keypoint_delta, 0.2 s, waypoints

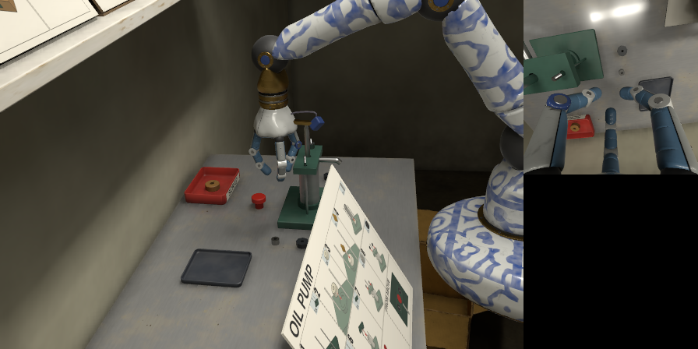R -7 552 1061, 0 100 0, -78 0 -63, 32, tips 0 -24 146, 21 12 146, -21 12 146. Base. Camera 721, -4 47 88, 100 8 0

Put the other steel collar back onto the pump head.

R489548481499499494503499504t500500500i500500500m500500500 B500500500
